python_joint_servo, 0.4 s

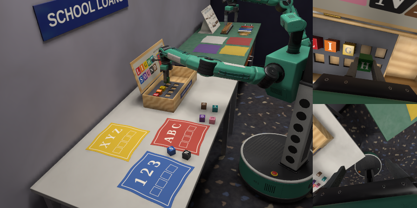R joints 148 4 -128 59 -28 101 -139, 577 -31 432, 0 0 -100, 0 -100 0, 110. L joints -58 124 55 63 108 -91 29, 653 578 138, 0 0 -100, 45 -89 0, 34. Torso joints 462. Base. Camera -660 1674 961, 69 -51 -52, -63 -77 -7
right.servo_j([2.579, 0.068, -2.230, 1.030, -0.484, 1.764, -2.430])
right.gripper.move(0.110)
left.servo_j([-1.020, 2.167, 0.968, 1.105, 1.889, -1.587, 0.511])
left.gripper.move(0.034)
torso.move(0.462)
base.move(0.000, 0.000, 0.000)

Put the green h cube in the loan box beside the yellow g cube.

right.servo_j([2.580, 0.067, -2.230, 1.029, -0.484, 1.765, -2.430])
left.servo_j([-1.016, 2.209, 0.846, 1.067, 1.971, -1.503, 0.472])
left.gripper.move(0.026)
